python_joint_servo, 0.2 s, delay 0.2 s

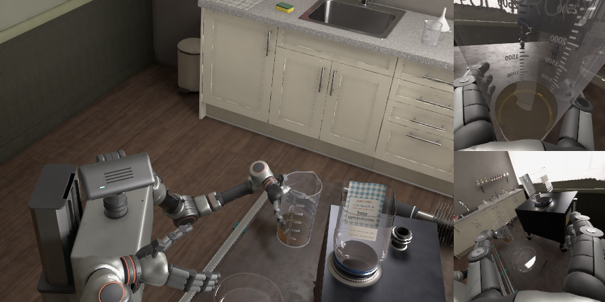R joints 84 101 -9 128 -61 64 -53, 290 -305 550, 88 44 -15, 41 -89 -21, 126, tips 0 -75 145, 23 74 147, 0 74 147, -23 74 147. L joints 21 27 14 82 -85 77 -158, 634 325 112, 55 -82 -16, -83 -56 0, 124, tips 0 71 146, 23 -73 146, 0 -72 147, -23 -70 147. Torso joints 542. Base. Camera 305 -1199 1487, 3 81 -59, 100 -1 5
right.servo_j([1.464, 1.768, -0.158, 2.240, -1.069, 1.126, -0.925])
right.gripper.move(0.126)
right.move_thumb(0.000, -0.075, 0.145)
right.move_index(0.023, 0.074, 0.147)
right.move_middle(0.000, 0.074, 0.147)
right.move_ring(-0.023, 0.074, 0.147)
left.servo_j([0.363, 0.465, 0.240, 1.433, -1.480, 1.349, -2.755])
left.gripper.move(0.124)
left.move_thumb(0.000, 0.071, 0.146)
left.move_index(0.023, -0.073, 0.146)
left.move_middle(0.000, -0.072, 0.147)
left.move_ring(-0.023, -0.070, 0.147)
torso.move(0.542)
base.move(0.000, 0.000, 0.000)

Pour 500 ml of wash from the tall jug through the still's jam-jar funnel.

right.servo_j([1.486, 1.767, -0.177, 2.241, -1.069, 1.129, -0.925])
left.servo_j([0.486, 0.536, 0.189, 1.433, -1.402, 1.460, -2.664])
left.gripper.move(0.109)
left.move_thumb(0.000, 0.040, 0.152)
left.move_index(0.023, -0.056, 0.151)
left.move_middle(0.000, -0.051, 0.152)
left.move_ring(-0.023, -0.047, 0.152)
